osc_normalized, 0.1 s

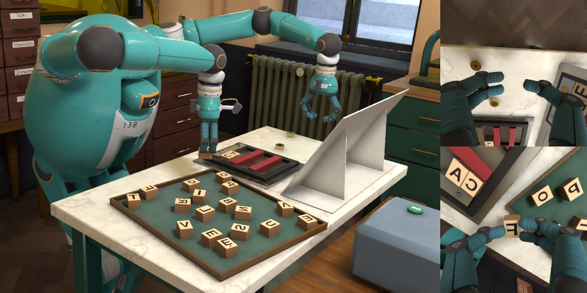R 444 -95 71, 0 -1 -100, 62 -79 1, 20, tips 0 -21 130, 12 16 131, -12 16 130. L 581 340 80, -1 0 -100, 99 -13 -1, 28, tips 0 23 130, 12 -22 131, -12 -22 131. Base. Camera 1077 -1113 523, -47 81 -34, 85 52 6

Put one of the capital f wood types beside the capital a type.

[0.019, 0.184, -0.006, 0.005, -0.002, -0.245, 0.92, 0.000, 0.000, 0.000, 0.000, 0.000, 0.000, 0.000, 0.000, 0.000, 0.000, 0.000, 0.000, 0.000, 0.000, 0.000, 0.55, 0.000, 0.000, 0.000, 0.000, 0.000, 0.000, 0.000, 0.000, 0.000, 0.000, 0.000, 0.000]
